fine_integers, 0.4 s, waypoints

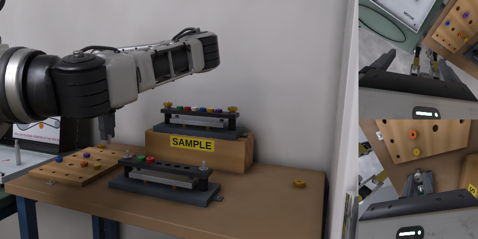R 402 -145 114, 1 1 -100, 94 -34 0, 21. L 367 168 244, 0 0 -100, 0 -100 0, 110. Base. Camera -471 -427 347, 97 9 -21, 9 -100 0
40179,-14455,11393,-25693,-18052,-147,2091,36740,16829,24393,31392,21,0,11000,0,0,0

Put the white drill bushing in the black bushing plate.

35057,-27335,11742,-25693,-18052,-32,0,36746,16810,24392,31402,20,8,11000,-1,4,2
